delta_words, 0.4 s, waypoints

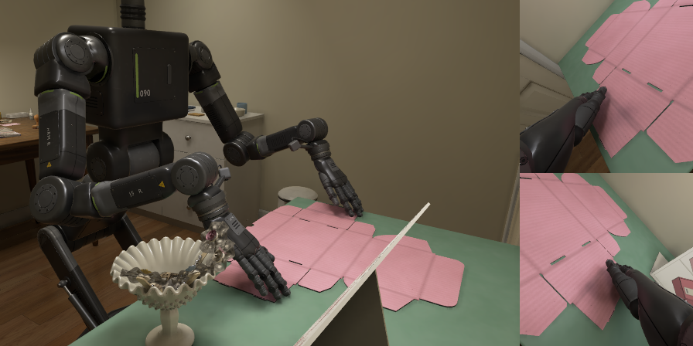R -39 424 692, -16 99 5, 93 17 -32, 30, tips 56 104 74, 27 142 99, 4 155 99, -18 145 97, -40 123 85. L 201 423 1096, -12 99 11, -72 -16 67, 29, tips 55 -104 74, 27 -141 100, 4 -154 101, -17 -145 98, -40 -121 88. Base. Camera 1209, 1 29 96, 100 -3 0

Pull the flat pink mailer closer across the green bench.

R left 61 away 36 tipleft 1 close 1t501500500i500502495m500496504r500500500l500500500 L left 60 down 1 away 37 tipleft 1 close 1t500500500i501497495m501502503r500500500l499498497 B500500500
